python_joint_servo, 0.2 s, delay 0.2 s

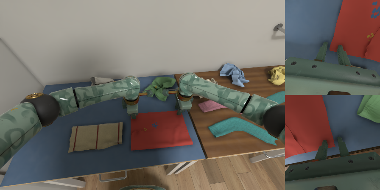R joints 59 31 -76 79 88 -94 -19, 496 -187 794, 0 0 -100, 100 9 0, 30. L joints 65 13 -86 73 90 -94 6, 474 48 793, -1 0 -100, -99 -11 1, 30. Torso joints 355. Base. Head 0 52. Camera 134 0 1384, 62 0 -79, 0 -100 0
right.servo_j([1.036, 0.537, -1.322, 1.386, 1.544, -1.646, -0.334])
right.gripper.move(0.030)
left.servo_j([1.128, 0.228, -1.505, 1.281, 1.571, -1.633, 0.110])
left.gripper.move(0.030)
torso.move(0.355)
base.move(0.000, 0.000, 0.000)
head.move(0.002, 0.907)

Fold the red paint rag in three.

right.servo_j([1.034, 0.534, -1.323, 1.378, 1.542, -1.642, -0.340])
right.gripper.move(0.026)
left.servo_j([1.126, 0.225, -1.505, 1.272, 1.569, -1.630, 0.103])
left.gripper.move(0.026)
head.move(0.002, 0.908)
